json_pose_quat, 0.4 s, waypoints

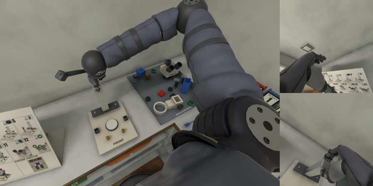R 534 -152 216, -1 2 -100, 97 -24 -1, 22, tips 15 28 124, 24 65 125, 7 66 125, -10 43 56, -22 42 51. L 550 200 443, 0 0 -100, -100 0 0, 96, tips 15 12 123, 21 -106 124, 4 -106 125, -13 -107 122, -28 -104 102. Base. Head -40 50. Camera 109 -49 644, 49 -41 -77, -64 -76 0
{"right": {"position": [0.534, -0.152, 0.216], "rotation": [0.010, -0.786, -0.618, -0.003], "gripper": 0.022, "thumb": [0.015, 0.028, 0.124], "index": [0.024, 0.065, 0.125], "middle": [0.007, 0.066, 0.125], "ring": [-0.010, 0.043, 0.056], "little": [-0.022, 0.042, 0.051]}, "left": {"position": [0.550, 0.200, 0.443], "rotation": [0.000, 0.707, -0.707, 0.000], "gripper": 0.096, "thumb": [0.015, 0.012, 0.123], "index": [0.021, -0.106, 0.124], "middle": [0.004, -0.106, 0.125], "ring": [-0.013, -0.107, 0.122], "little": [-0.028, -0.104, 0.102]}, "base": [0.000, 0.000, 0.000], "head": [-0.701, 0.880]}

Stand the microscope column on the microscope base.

{"right": {"position": [0.535, -0.154, 0.216], "rotation": [0.010, -0.783, -0.622, -0.003], "gripper": 0.007, "thumb": [0.017, 0.055, 0.114], "index": [0.022, 0.052, 0.121], "middle": [0.006, 0.052, 0.120], "little": [-0.021, 0.041, 0.052]}, "head": [-0.700, 0.877]}
